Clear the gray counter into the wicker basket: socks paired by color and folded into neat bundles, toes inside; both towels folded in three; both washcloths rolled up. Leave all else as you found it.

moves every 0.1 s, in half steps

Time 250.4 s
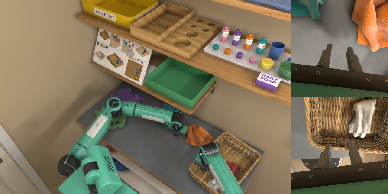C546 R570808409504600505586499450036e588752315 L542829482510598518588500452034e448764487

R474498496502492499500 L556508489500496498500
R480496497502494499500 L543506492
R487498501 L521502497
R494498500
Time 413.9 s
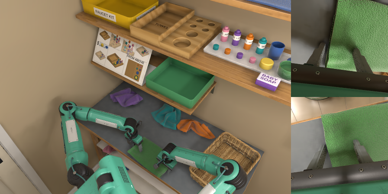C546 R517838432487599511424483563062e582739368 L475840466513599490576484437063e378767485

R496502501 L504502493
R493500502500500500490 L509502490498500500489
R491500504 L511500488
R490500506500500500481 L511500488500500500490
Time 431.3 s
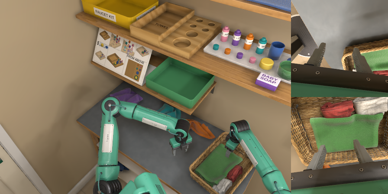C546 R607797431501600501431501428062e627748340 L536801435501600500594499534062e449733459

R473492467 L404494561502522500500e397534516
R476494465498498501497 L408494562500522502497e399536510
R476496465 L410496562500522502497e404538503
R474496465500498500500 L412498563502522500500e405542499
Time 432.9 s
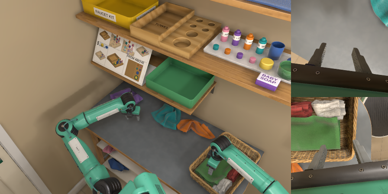C546 R578796406500600500438500421059e630743328 L469805501506598520598499478059e384766450

R471498483 L465508557508510500500
R479498486500498500500 L474506545506508501500
R488498491 L486500523504504501500
L497496505
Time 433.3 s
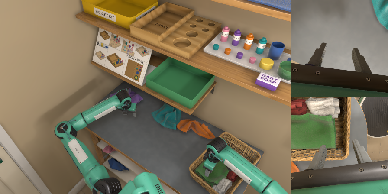C546 R574796404501600500439500421059e629742329 L465806509506597523596500473059e382769449

hold
hold
hold
hold
L503498495
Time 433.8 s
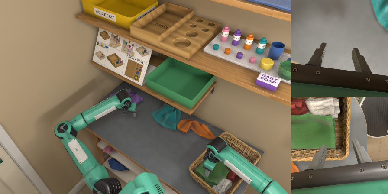C546 R574796404500600500439500421059e629742329 L465806509506597523596500474059e382769449

R503500497
hold
hold
hold
B500504500
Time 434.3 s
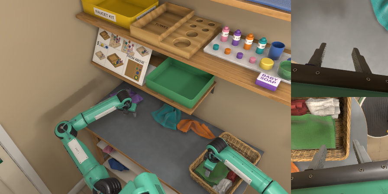C546 R575796404500600500439500421059e629742329 L465806509506597523596500474059e382769449

B500516500
B500532499
L493502502 B500544499
B500550500
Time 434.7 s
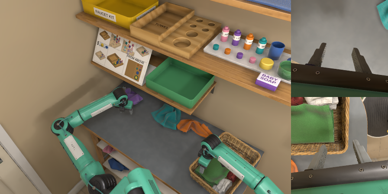C546 R568796409500600500439500421059e620742336 L459805514506597523596500474059e373769457

B500549500
B500541500
B500526500
hold
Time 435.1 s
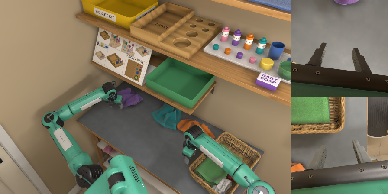C546 R550796423501600500439500421059e606742346 L441807528507597523596499474059e359769468

hold
hold
hold
hold
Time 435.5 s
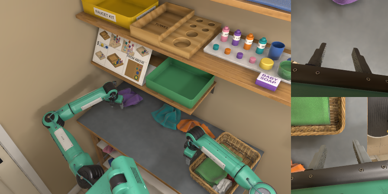C546 R552796421500600500439500421059e606742346 L443806526506597523596500473059e359769468

hold
hold
hold
hold
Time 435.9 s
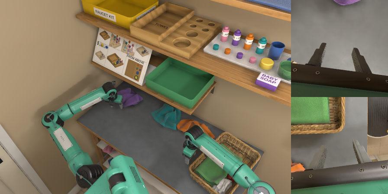C546 R551796422500600500439500421059e606742347 L442806527506597523596500474059e359769468

hold
L508520510504504499500
L519542523511510497497
L530554536516514496500
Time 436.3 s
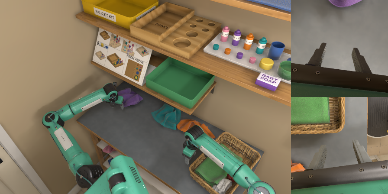C546 R551796422500600500439500421059e606742347 L443809529508597525596500471059e359770468

L536554546516514494500
L539542551514510495500
L542528556509506496500
L544518556505504497500e552478532
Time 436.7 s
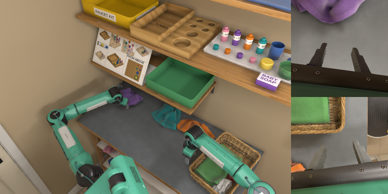C546 R551796422500600500439500421059e606742347 L451820539513593534593500463056e365770473

L545514559
L548510564
L551510568
L552508571
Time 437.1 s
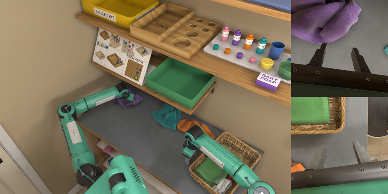C546 R551796422500600500439500421059e606742347 L462825556514593534592500462056e380766480

L552504571
L546500563
L539496551e573496520
L522496528
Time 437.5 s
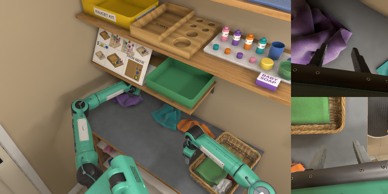C546 R551796422500600500439500421059e606742347 L472826570514593534592500462056e397765487

hold
hold
hold
hold
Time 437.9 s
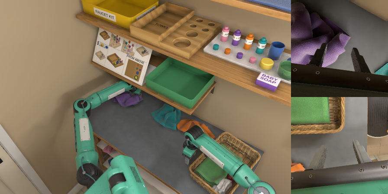C546 R551796422500600500439500421059e606742347 L473826571514593535592500462056e398765487

hold
L495498505500510500500
L491498512500518500500
L488502514500524500500
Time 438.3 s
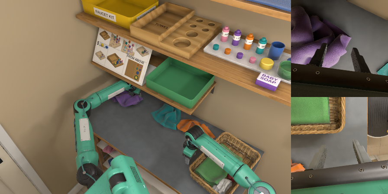C546 R551796422500600500439500421059e606742347 L472826573517593533590500455056e398766487

L491506510500524500500
L497510505500518498500
L500518500502510500500
L500524500
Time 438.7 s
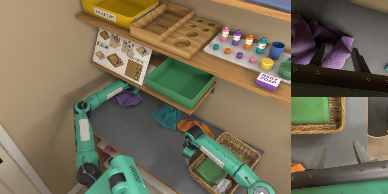C546 R551796422500600500439500421059e606742347 L471828575521593531583500444056e398769487

L500528498500500500500
L500518498
hold
hold
hold
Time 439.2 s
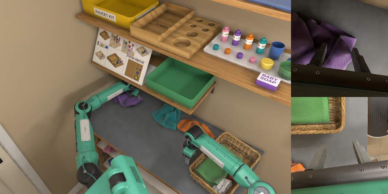C546 R551796422500600500439500421059e606742347 L471833575521593531583500444056e398771488

hold
hold
L499496498
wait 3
L501498496500500500490
L501498496500500500490
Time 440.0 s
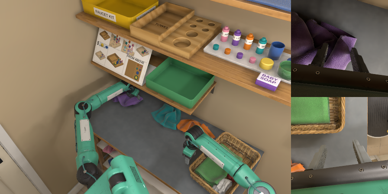C546 R551796422500600500439500421059e606742347 L471833575521593531583500444051e398771488

L499498498500500500490
L499496498500500500490
L500496498500500500490
L501496496502500500490
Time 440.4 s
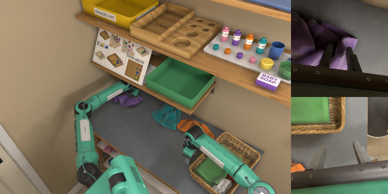C546 R551796422500600500439500421059e606742347 L471833575521593531583500444026e398771488

L501498496502500500490
L500496498500500500490
L500496498500500500490
L501498496500500500492
